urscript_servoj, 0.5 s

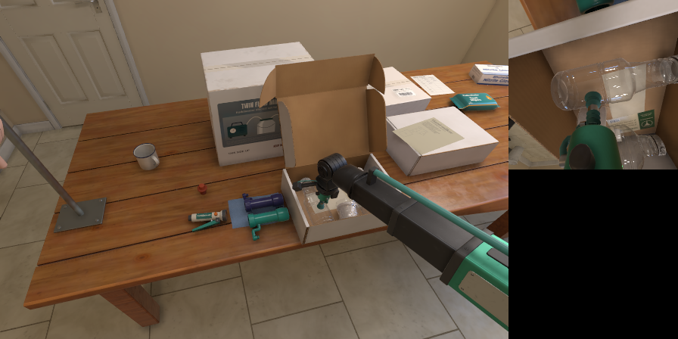R joints -18 79 109 100 0 -79 -72, 690 212 75, -1 0 -100, 100 0 -1, 0. Torso joints 661. Camera 232 538 831, 66 -14 -74, -22 -98 -1
servoj([-0.3179, 1.3760, 0.109, 0.100, 0.0080, -1.3855, -1.2534])
rq_move(255)
set_torso([0.661])

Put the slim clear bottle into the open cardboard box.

servoj([-0.3166, 1.3722, 0.110, 0.100, 0.0080, -1.3818, -1.2547])
rq_move(0)
